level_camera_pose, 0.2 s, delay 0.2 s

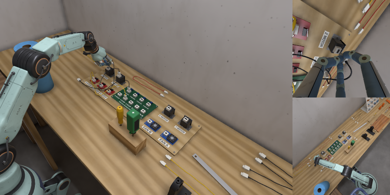R -225 718 1066, 32 87 38, 61 -50 62, 5, tips 0 -1 143, 15 5 145, -13 4 145. Base. Camera 1679, 3 69 73, 100 -4 0
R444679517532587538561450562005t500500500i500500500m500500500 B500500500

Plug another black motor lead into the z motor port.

R443682516533587537560450562000t500510494i479492488m521491487
